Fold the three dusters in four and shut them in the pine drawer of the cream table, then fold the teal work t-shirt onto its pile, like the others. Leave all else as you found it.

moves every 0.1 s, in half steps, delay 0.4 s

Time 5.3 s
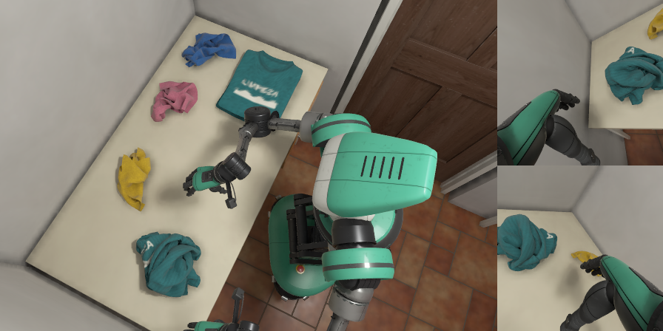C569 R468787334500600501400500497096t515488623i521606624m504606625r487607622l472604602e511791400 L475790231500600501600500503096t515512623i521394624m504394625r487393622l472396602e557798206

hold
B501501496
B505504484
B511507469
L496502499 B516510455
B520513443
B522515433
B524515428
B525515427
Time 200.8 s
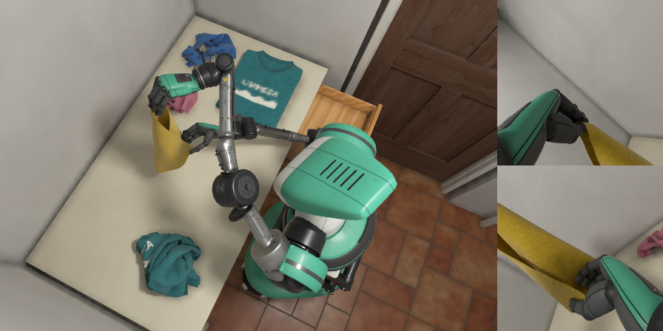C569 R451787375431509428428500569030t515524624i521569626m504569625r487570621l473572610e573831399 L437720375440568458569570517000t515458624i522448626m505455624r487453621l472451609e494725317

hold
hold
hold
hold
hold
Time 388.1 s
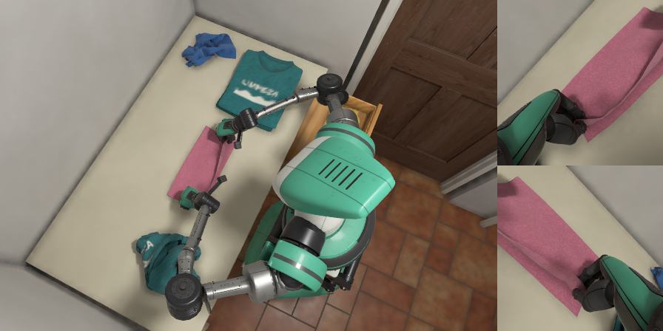C569 R482842405510599497404510524000t516542622i522555626m504554625r486559623l471559610e579793436 L453842340508599494583490445000t514457623i522445626m503446625r487442623l471441610e460755252

Rt500501500i500499500 Li500501500
hold
hold
hold
hold
R510492513t500495500i500505500m500505500r500506499l500506500 L496494485
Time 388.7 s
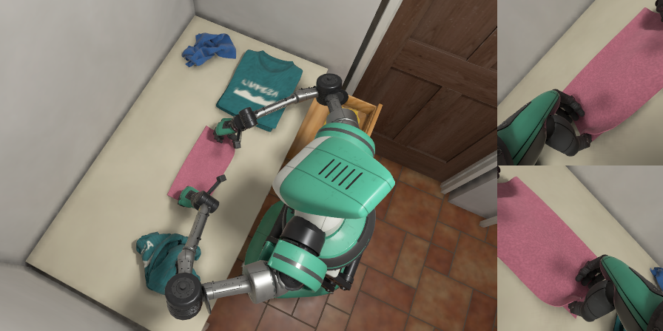C569 R481842405510599497404510524034t515522624i521571625m504572625r487571622l473574609e579793436 L453842340508599494583490445033t515477624i521429625m504429625r488429621l472427609e460755252

R519484524500498500500t500492500i500508500m500508500r500508499l500508500 L493486470
R519472524500492503500r500507500l500506500 L490474463502502501500
R514460518499484504500l500503500e526462509 L489464464502506504500e521506441
R502450511500476507500 L486454472504508505500e523506440
R490446510501468508500 L484450478504510505500
R486450509500466510500 L484446485504510505500
R483454510500464510500 L486446489505510506500
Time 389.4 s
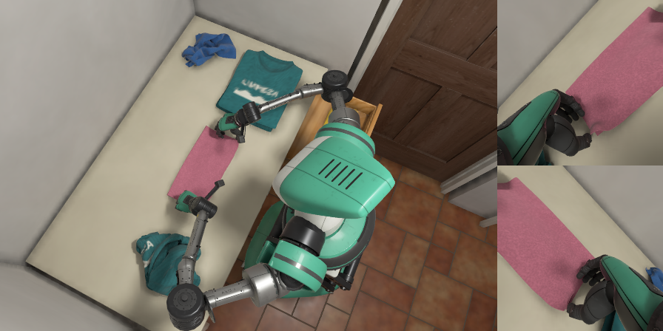C569 R484839409509600498403510522048t515516625i521578625m504579625r487579621l473581609e583790437 L451839335508600495582491444032t515477624i521430625m504429625r488429621l472427609e462754245

R486470509500464507500 L487450490505512506500
R487484508499464504500 L487456490505512506500
R488494503500464503500 L486460489504510505500
R487498500500464500500 L486464489505510504500
R487500500500464500500 L487464490505510504500
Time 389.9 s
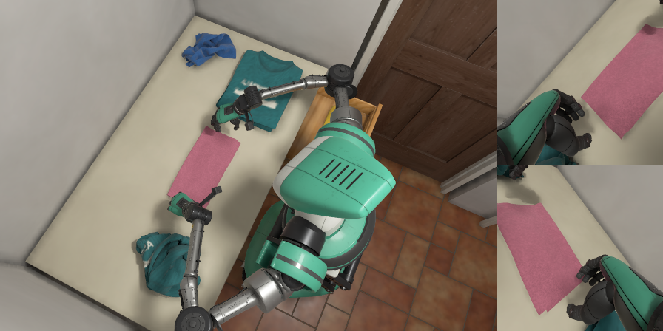C569 R482826412502600500400502494050t515514624i521579625m504580625r487580622l473582609e586783439 L447826330502600498578498437032t515477624i521430625m504429625r488429621l472427609e468754232

R487500500500462500500 L487466490505510504500
R487500498500462500500 L487466490505510504500
R488500496500464500500 L487468490505510504500e517496480
R486500495503464500500 L489470492505510504500
R486500495503464500500 L489472492504510505500
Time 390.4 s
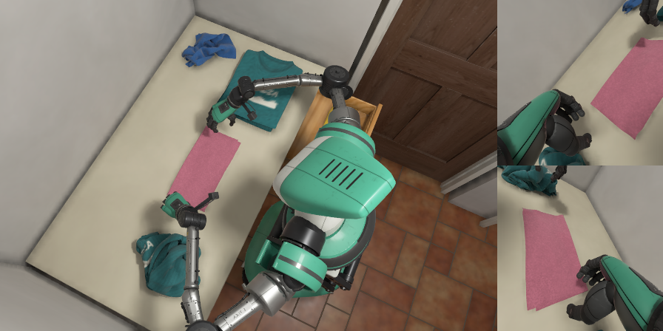C569 R479824413501600500408501461050t515514624i521579625m504580625r487580622l473582609e582785438 L443815327497600503571504429032t515477624i521430625m504429625r488429621l472427609e473754225

R486502492500464500500 L488476493506510505500
R486502492500464500500 L489476494506510505500
R487500490501462498500 L489478494505510504500
R487500490501464498500 L489480494505510504500
R490502490500472500500 L491486496505508504500
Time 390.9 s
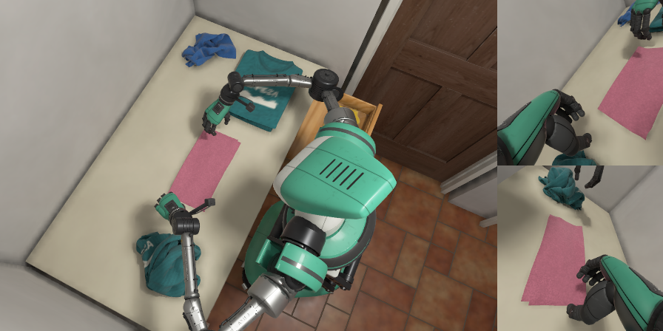C569 R475824412501600502429502430050t515514624i521579625m504580625r487580622l473582609e572788437 L440806325493599508563511423032t515477624i521430625m504429625r488429621l472427609e477755220

R493502492500480500500 L494492498
R498500496501488498500 L498496499502502501500
hold
hold
hold
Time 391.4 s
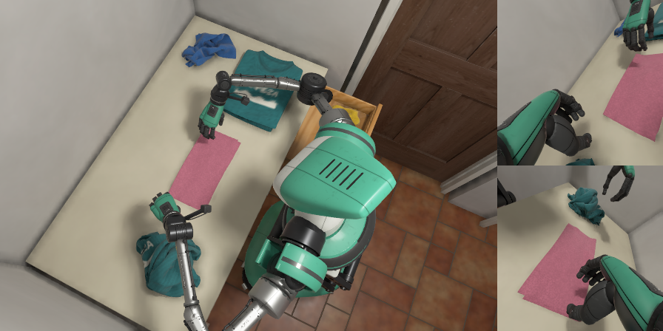C569 R471825409501600502453502412050t515514624i521579625m504580625r487580622l473582609e562790434 L437801324490599514556517419032t515477624i521430625m504429625r488429621l472427609e480756217

R500508500
R501518498
R501530496
R502538494
R502542494e510508500
R504542495500502503500
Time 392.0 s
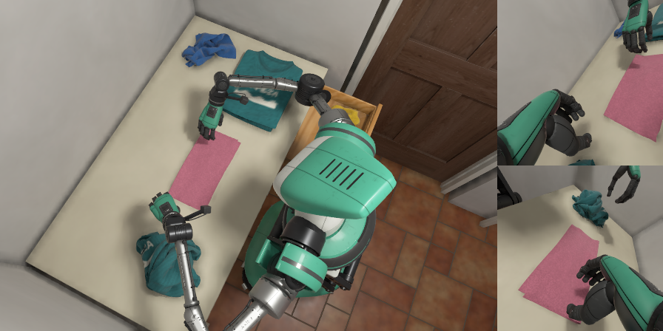C569 R471825409501600502457503410050t515514624i521579625m504580625r487580622l473582609e560790433 L437801324490598515555518418032t515477624i521430625m504429625r488429621l472427609e481757216

R504542495
R504540495
R501532496
R501524496
R501512498
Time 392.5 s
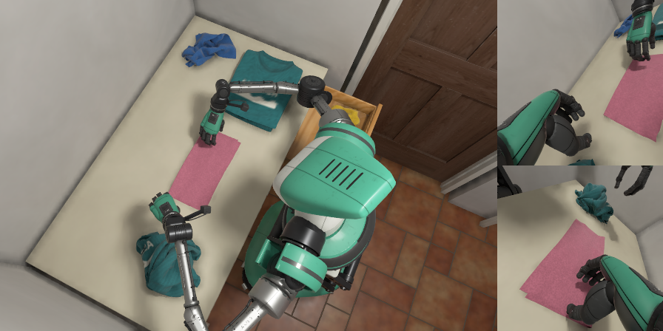C569 R472836407501600502456502410050t515514624i521579625m504580625r487580622l473582609e561793433 L437801324490598514555518418032t515477624i521430625m504429625r488429621l472427609e481757216

hold
hold
R500500500
hold
R500504500
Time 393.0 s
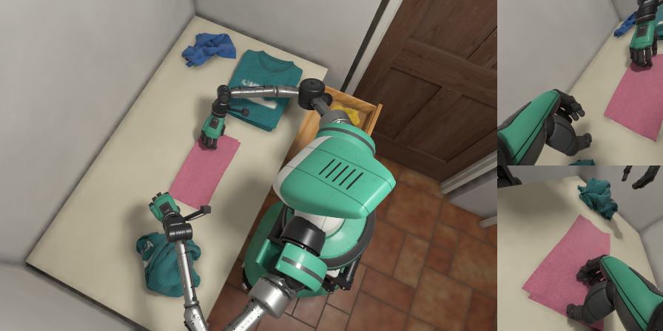C569 R472843407501600502456502410050t515514624i521579625m504580625r487580622l473582609e562795432 L437801324490598514555518418032t515477624i521430625m504429625r488429621l472427609e481757216

R500506500
R500508500
R500508500
R502510501
R502510501
R502512501
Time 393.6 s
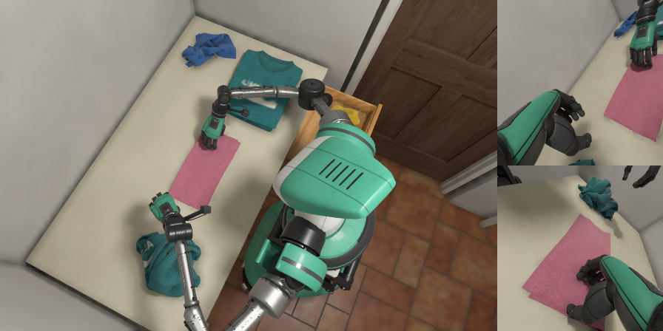C569 R472843407500600502456502410050t515514624i521579625m504580625r487580622l473582609e562796432 L437801324490598514555518418032t515477624i521430625m504429625r488429621l472427609e481757216

R502510501
hold
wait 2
Rt500501500
hold
hold
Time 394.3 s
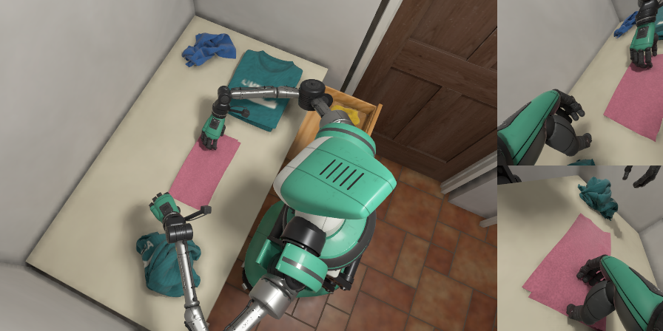C569 R472844407500600502456502410050t515514624i521579625m504579625r487580622l473582609e562796432 L437801324490598515555518418032t515477624i521430625m504429625r488429621l472427609e481757216

Rt500506500i500495500m500496500r500495500l500494500
R502508501t500505500
Rt500505500m500496500r500495500l500495500
Rt500505500i500495500m500496500r500494500l500495500
R502510501m500496500r500494500l500495500
R502510501502500497500t500505500i500495500m500496500r500494500l500495500
Rt500505500i500495500m500496500r500494500l500495500
Rt500506500i500495500m500496500r500494500l500495500
R502510501t500506500i500495500m500496500r500494500l500495500
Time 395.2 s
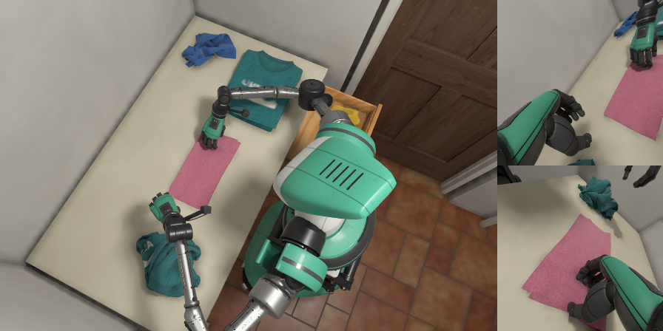C569 R472844407500600502456502410041t515518625i521574625m504574625r487572622l473574609e562796432 L437801324490598515555518418032t515477624i521430625m504429625r488429621l472427609e481757216

Rt500506499i500495500m500496500r500494500l500495500
Rt500507499i500495500m500496500r500494500l500495500
R502508501504500498500t500506500i500495500m500496500r500494500l500495500
Ri500495500m500496500r500494499l500495500
R503510502t500504500i500495500m500496500r500494499l500495500
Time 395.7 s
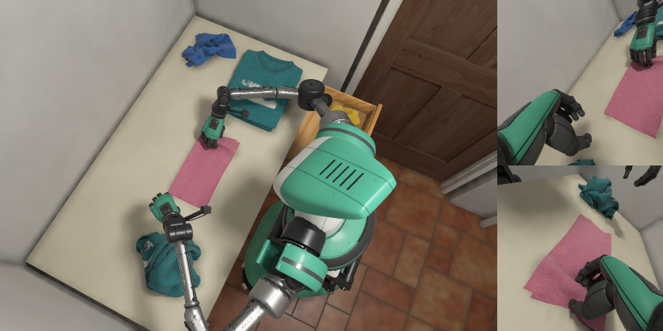C569 R472844406501600503456503410030t515523625i521569625m504568625r487562622l473566609e562796432 L437801324490598515555518419032t515477624i521430625m504429625r488429621l472427609e481757216

Rt500506500i500495500m500496500r500494500l500495500
R502510501502500497500t500507499i500495500m500496500r500495500l500495500
Rt500507499i500495500m500496500r500494500l500495500
R502510501502500497500t500507499i500495500m500496500l500495500
Rt500505500i500495500m500496500l500495500
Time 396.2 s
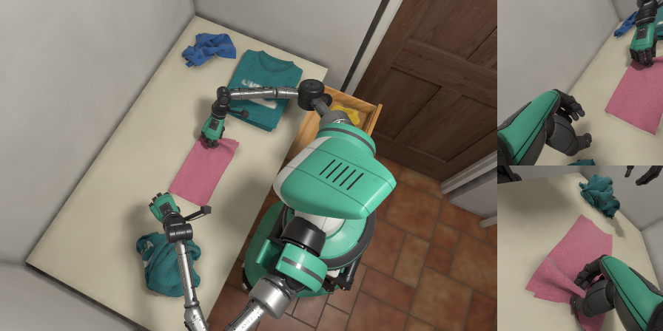C569 R472844406501600504456504410018t515529625i521562625m504562625r487554622l473558609e562796432 L437801324490598515555518419032t515477624i521430625m504429625r488429621l472427609e481757216

Rt500505500i500495500m500496500
Rt500506500i501500500m500495500
Rt500507499i500501499m500495500
Rt500503499m500494499
Rt500505499i500498500m500499500r500501500l500501500
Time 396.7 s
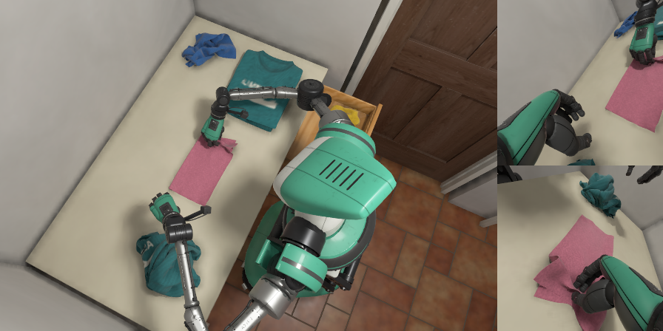C569 R472844406502600505456506411004t515536625i521555626m504556625r487547622l472550609e561796432 L437801324490598515555518419032t515477624i521430625m504429625r488429621l472427609e481757216

Rt502520493i500490497m501496497
R503510502501500498500t504533485i499484493m501492495
Rt506541478i498479490m501489494
hold
hold
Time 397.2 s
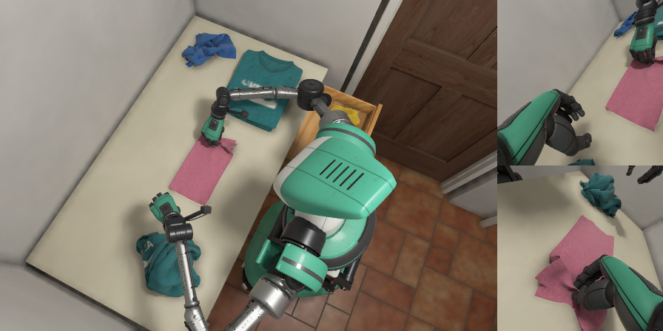C569 R472844406502600506456506411002t514537625i521556625m503553626r487547622l473549609e561796432 L437801324490598515555518418032t515477624i521430625m504429625r488429621l472427609e481757216

Rt505538479
R502510501
hold
hold
hold
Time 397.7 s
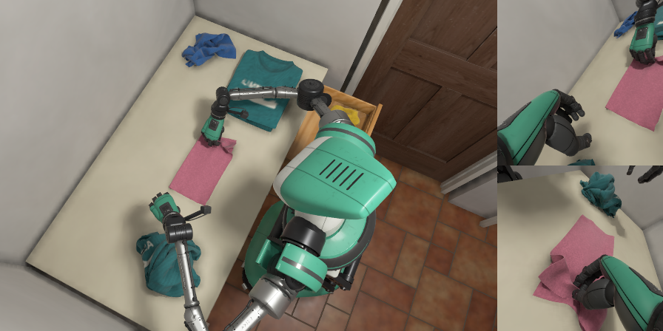C569 R472844406502600506456507411000t515540625i522555625m504554625r487548622l473550609e561796432 L437801324490598515555518418032t515477624i521430625m504429625r488429621l472427609e481757216

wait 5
R500498500
R501496498
R500488497
R500476497
R498470496
R498470496
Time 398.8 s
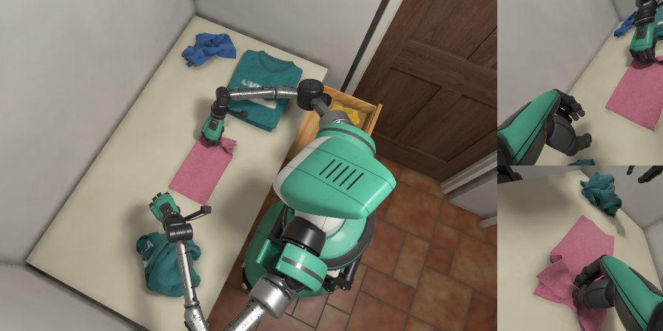C569 R472844406503600506456507411000t515540625i522554625m504554626r487548622l473550609e561796432 L437801324490598515555518418032t515477624i521430625m504429625r488429621l472427609e481757216

R498472496
R500472497
R500478497
R500484497
R500490497
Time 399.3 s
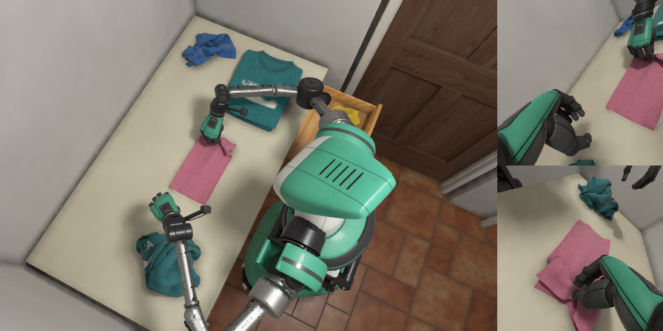C569 R471838406503600506456507411000t515540625i522554625m504555626r487548622l473550609e561794432 L437801324490598515555518418032t515477624i521430625m504429625r488429621l472427609e481757216

R500496500
hold
hold
hold
hold
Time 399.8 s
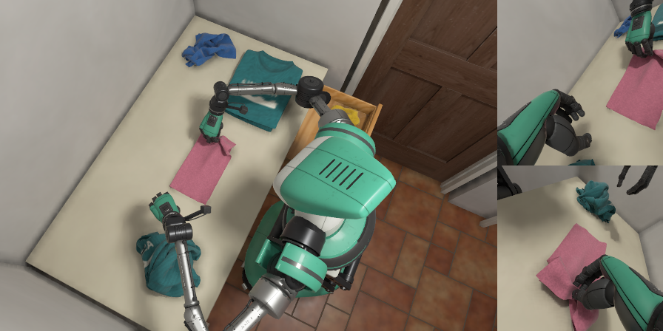C569 R471833405503600506456507411000t515540625i522554625m504555626r487548622l473550609e560793433 L437801324490598515555518418032t515477624i521430625m504429625r488429621l472427609e481757216

hold
R500496497
R498482493499502502500
R494464485499504502500
R493442480497506500500
R493426472496508502500
R496420475496508502500
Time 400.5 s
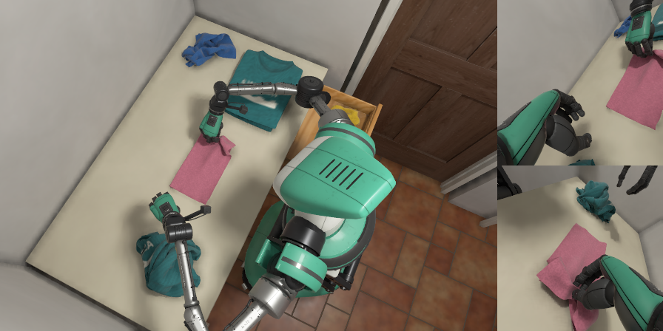C569 R471833405503600506456507411000t515540625i522554625m504555626r487548622l473550609e560793433 L437801324490598514555518418032t515477624i521430625m504429625r488429621l472427609e481757216

R500420480496508502500e492472507
R502420484496508502500
R504420488496510502500
R506420492496510502500
R509418494497512500500
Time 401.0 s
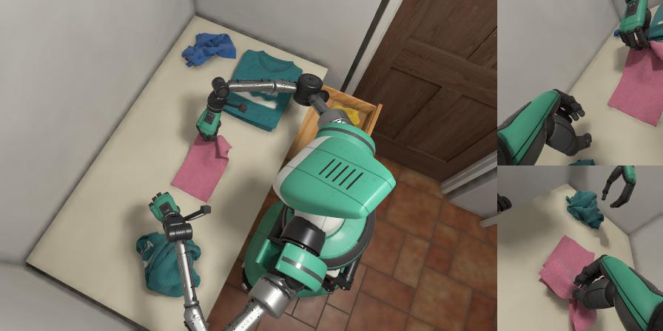C569 R470818400501600504451504413000t515540625i522554625m504555626r487548622l473550609e558789433 L437801324490598514555518418032t515477624i521430625m504429625r488429621l472427609e481757216

R516414499498514499500
R519410504498516499500
R524410511500516500500
R526412515500516500500e510458510
R531420518500518500500
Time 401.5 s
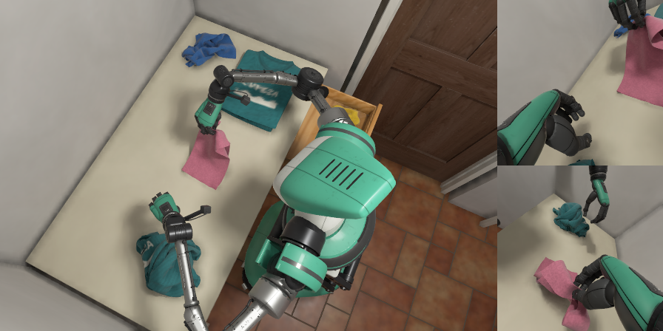C569 R471797396500600501443500418000t515540625i522554625m504555626r487548622l473550609e556782435 L437801324490598514555518418032t515477624i521430625m504429625r488429621l472427609e481757216

R533432522500518500500
R536448525500518500500
R538464526498516499500
R543474532498518499500
R550478540501518498500
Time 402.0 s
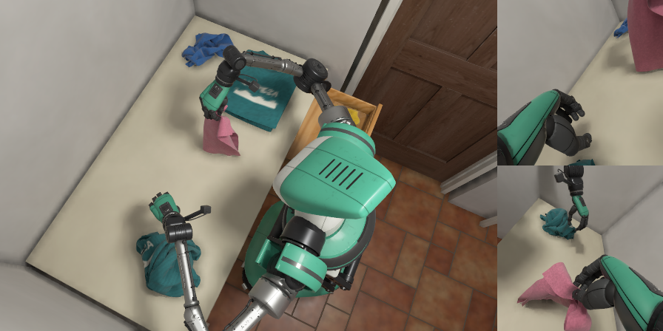C569 R477775399500600500432500427000t515540625i522554625m504555626r487548622l473550609e559772437 L437801324490598514555517418032t515477624i521430625m504429625r488429621l472427609e480757216

R557480547501518498500
R562484554500518500500
R567488560500518500500
R568490563500518500500
R558492553500514500500
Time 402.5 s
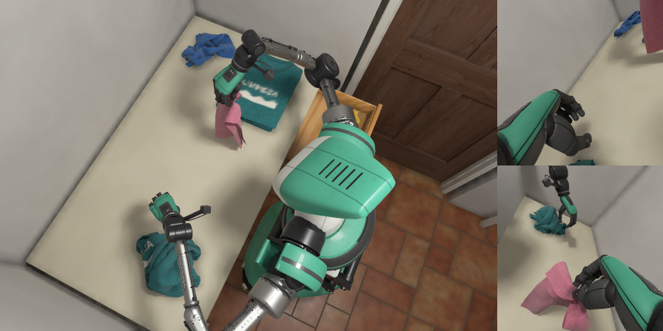C569 R489764408500600500420500440000t515540625i523554625m504555626r487548622l473550609e569769440 L437801324490598515555518418032t515477624i521430625m504429625r488429621l472427609e481757216

R543496540501510498500
R522498521
R507500508
hold
hold
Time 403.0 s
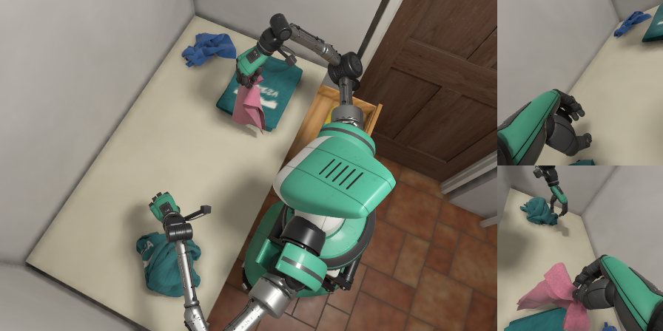C569 R505761423499600500411499454000t515540625i523554625m504555626r487548622l473550609e589767440 L437801324490598515555518418032t515477624i521430625m504429625r488429621l472427609e481757216

hold
hold
hold
hold
hold
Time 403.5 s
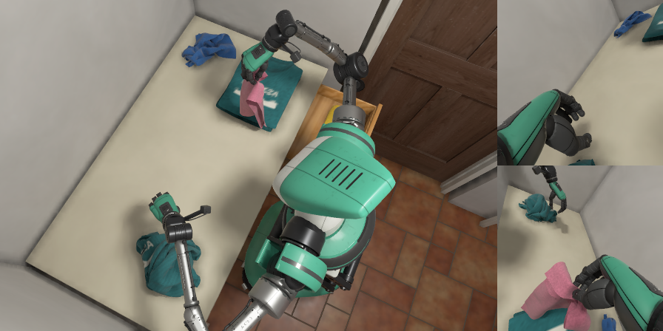C569 R508761425500600501410500455000t515540625i523554625m504555626r487548622l473550609e592766440 L437801324490598514555518418032t515477624i521430625m504429625r488429621l472427609e481757216

hold
hold
hold
hold
hold
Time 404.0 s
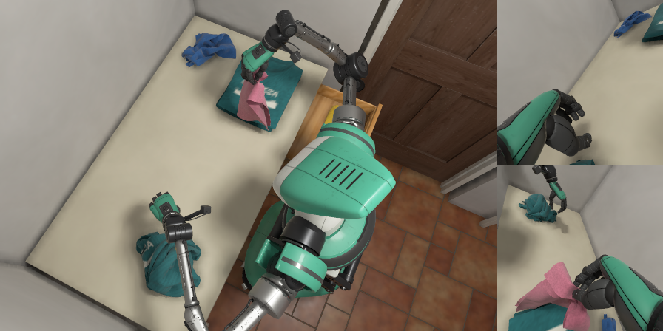C569 R508761425500600501410500456000t515540625i523554625m504555626r487548622l473550609e592766440 L437801324490598514555518418032t515477624i521430625m504429625r488429621l472427609e480757216

hold
hold
B500500498
B499502492
B497505483
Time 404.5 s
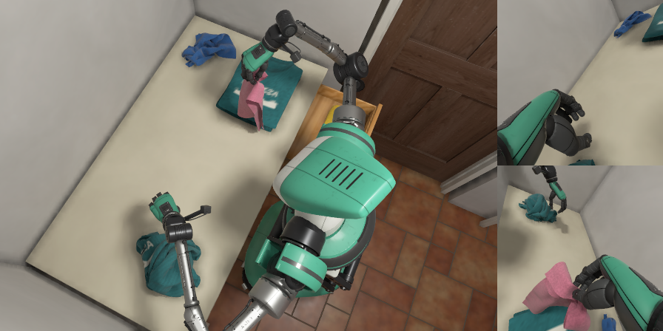C569 R508761425500600501410500456000t515540625i523554625m504555626r487548622l473550609e592766440 L437801324490598514555518418032t515477624i521430625m504429625r488429621l472427609e481757216

R501498498500502500500 B496508473
B495510463
B494513453
B492515444
B491517436
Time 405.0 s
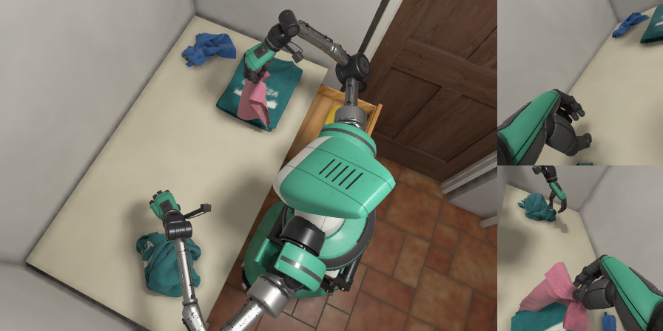C569 R511761426500600501409500458000t515540625i523554625m504555626r487548622l473550609e596766438 L437801326491598515553517417032t515477624i521430625m504429625r488429621l472427609e478757217

B491519430
B491521425
B490522422
B489523419
Rt506538479 B489523418
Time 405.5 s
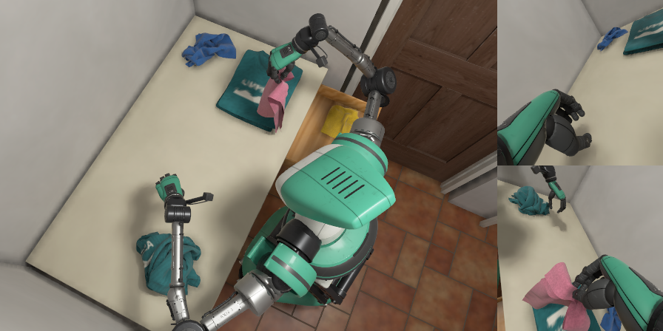C569 R533761426500600500403500476000t515540625i523554625m504555626r487548622l473550609e618766423 L441801342493598516537517409032t515477624i521430625m504429625r488429621l472427609e462757227

B490523418
B490522420
B490521423
B491520428
B491519434
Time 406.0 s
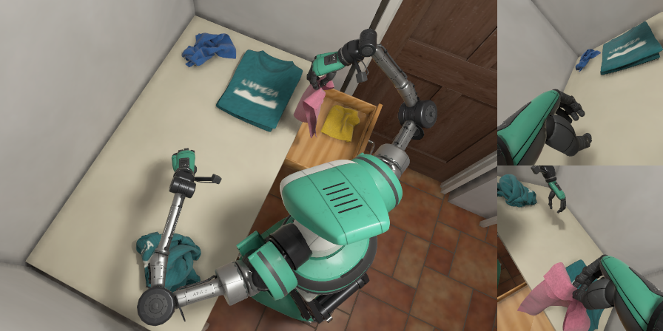C569 R562761420500600500400500502000t514540625i523554625m504555626r487548622l473550609e646766391 L452801362498598517512517402032t515477624i521430625m504429625r488429621l472427609e441757249

B492516441
B493514449
B494511458
B495509468
B497506478
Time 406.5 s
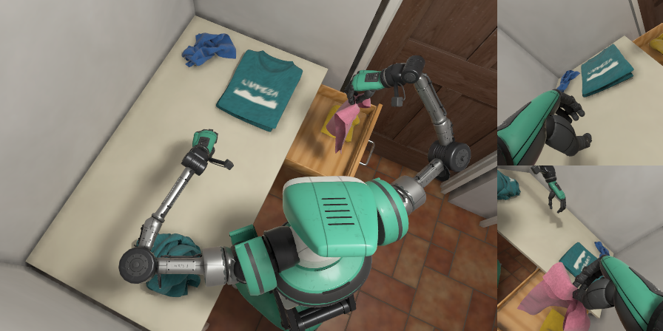C569 R594761403500600500405500532000t514540625i523554625m504555626r487548622l473550609e664766355 L471801381503598517482517403032t515477624i521430625m504429625r488429621l472427609e427757274

B499503488
hold
hold
hold
hold
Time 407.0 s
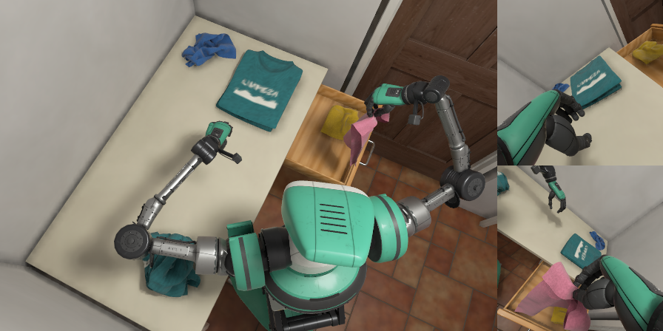C569 R606761393500600500410500544000t514541625i523554625m504555626r487548622l473550609e669766335 L482801388505598517469517406032t515477624i521430625m504429625r488429621l472427609e423757288

hold
hold
hold
hold
R500514500
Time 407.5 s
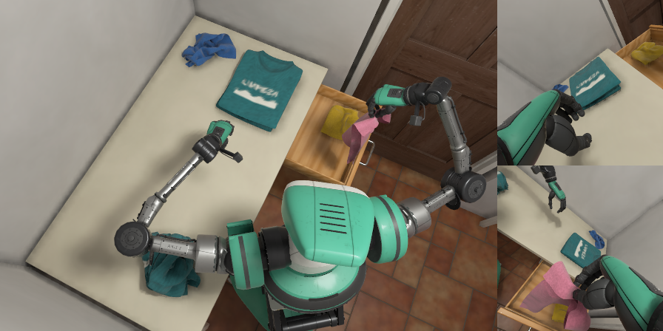C569 R607761392501600500411500545000t514541625i523554625m504555626r487548622l473550609e669766334 L483801388506598517468517407032t515477624i521430625m504429625r488429621l472427609e423757289

R500532497500502500500
R500552497500504500500
R501566498
R501574498500504500500
R501574498
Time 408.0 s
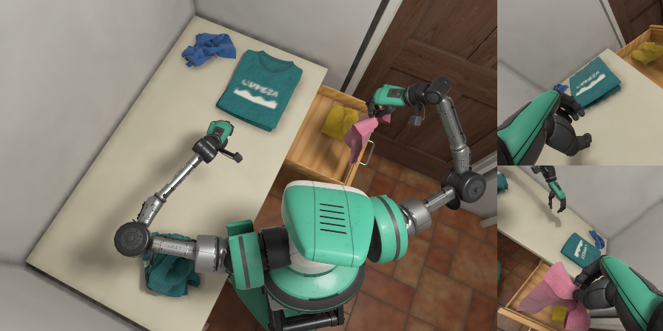C569 R607762392501600500411500545000t514541625i523554625m504555626r487548622l473550609e669766333 L483801388506598517468518407032t515477624i521430625m504429625r488429621l472427609e423757289

R500572497500504503500
R500572497500504503500
R501574498500504500500
R501572498500504500500
R500558500500504500500
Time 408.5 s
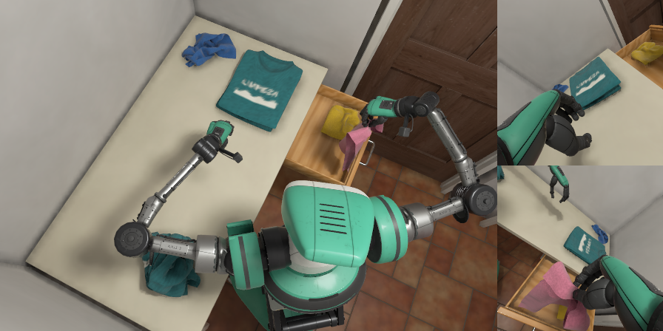C569 R607779392501600500412501548000t514541625i523554625m504555626r487548622l473550609e674764321 L483801388506598517468518407032t515477624i521430625m504429625r488429621l472427609e423757289

R498540499
R500520497
R500506500
R500500500
hold
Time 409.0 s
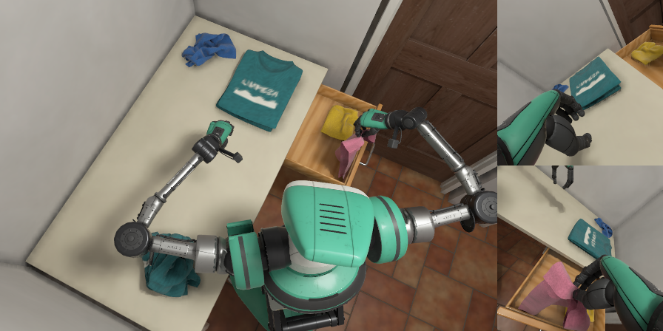C569 R607798392500600500414500551000t514541625i523554625m504555626r487548622l473550609e676760314 L483801388506598517468518407032t515477624i521430625m504429625r488429621l472427609e423757289

hold
hold
hold
hold
hold
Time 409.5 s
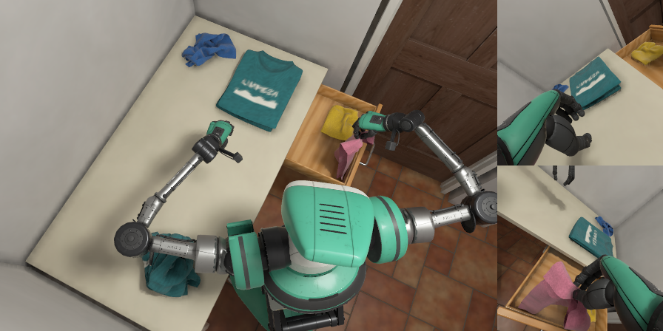C569 R607801392500600500414500551000t514541625i523554625m504555626r487548622l473550609e676760313 L483801388506598517468518407032t515477624i521430625m504429625r488429621l472427609e423757289

hold
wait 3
R495508504500502500500
R488520506500504500500
R480532510500506500500
R475536514500508500500
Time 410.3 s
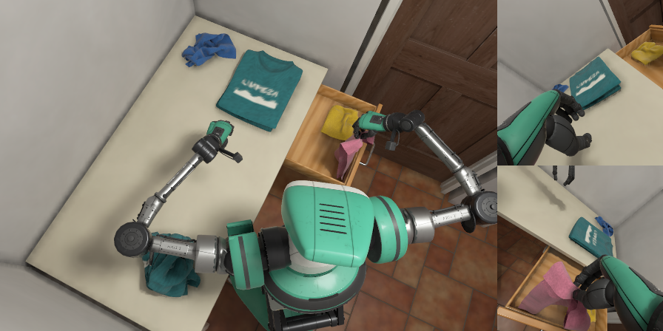C569 R607801392500600500414500551000t514541625i523554625m504555626r487548622l473550609e676760313 L483801388506598517468518407032t515477624i521430625m504429625r488429621l472427609e423757289

R470532517502506501500
R465526516
R461522518
R458518519501498498500
R454516521501496498500
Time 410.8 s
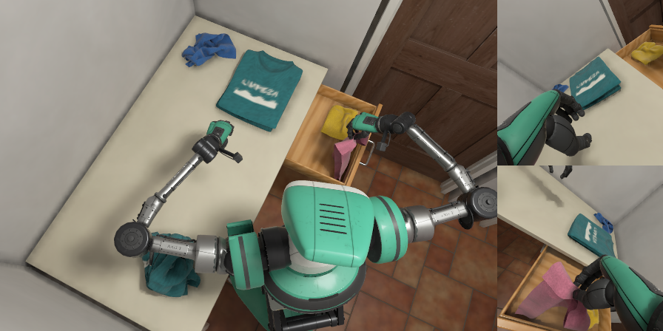C569 R602807394500600500416500555000t514541625i523554625m504555626r487548622l473550609e675763317 L483801388506598517468518407032t515477624i521430625m504429625r488429621l472427609e423757289

R453514523500496500500
R454514521500496500500
R454514521e472528544
R454516521502496501500e472524541
R454516521502494501500
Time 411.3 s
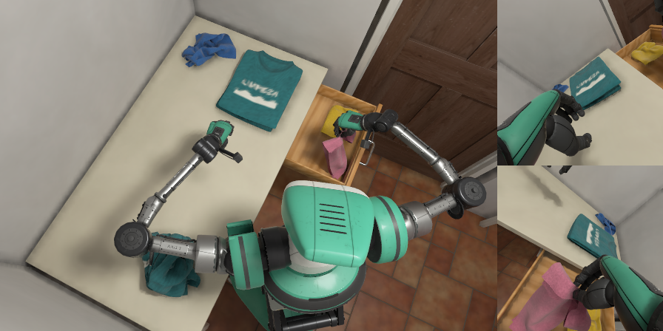C569 R591813400500600500416500554000t514541625i523554625m504555626r487548622l473550609e672772328 L483801388506598517468518407032t515477624i521430625m504429625r488429621l472427609e423757289

R454518521500492500500
R453518523501492498500
R456520522503492500500
R458522519502494501500
R466524515500496500500
